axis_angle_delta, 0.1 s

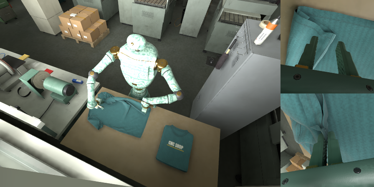R 429 -263 41, -64 0 -77, 77 -1 -64, 4. L 364 221 84, -12 1 -99, 99 1 -12, 33. Base. Camera 992 391 1283, -55 -21 -81, -38 92 2

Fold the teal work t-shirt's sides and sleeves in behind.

right position: 0.0 0.0 0.0; rotation: 0.27 0.95 -0.18 0.1; gripper: 0.6
left position: 0.2 -1.0 -2.0; rotation: 0.00 1.00 0.00 4.0
base: 0.0 0.0 0.0
